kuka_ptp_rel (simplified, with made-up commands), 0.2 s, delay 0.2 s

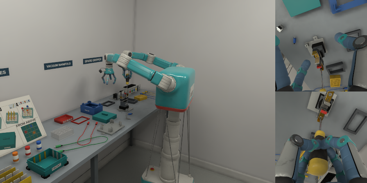R joints 105 29 -71 74 -74 98 -82, 472 -26 1146, -1 1 -100, 87 -49 -2, 13, tips 0 -5 115, 5 0 115, 0 21 122, -33 0 126. L joints 111 40 -98 65 -60 86 64, 553 156 1128, 0 1 -100, 94 35 0, 64, tips 0 39 123, 96 0 109, 0 -39 123, -96 0 109. Torso joints 479. Base. Camera -329 1670 1549, 36 -89 -27, -92 -39 4

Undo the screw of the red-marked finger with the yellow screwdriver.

R: PTP_REL {A1 -0.67, A2 -0.73, A3 1.48, A4 -0.28, A5 -1.44, A6 1.64, A7 -25.22}
R: GRIP(16.5)
R: SET_middle({middle_x 0.0, middle_y -0.7, middle_z -2.9})
R: SET_ring({ring_x 0.5, ring_y 0.0, ring_z 2.4})
L: PTP_REL {A1 0.03, A2 0.04, A3 0.00, A4 0.10, A5 0.00, A6 -0.02, A7 0.06}
L: GRIP(64.2)
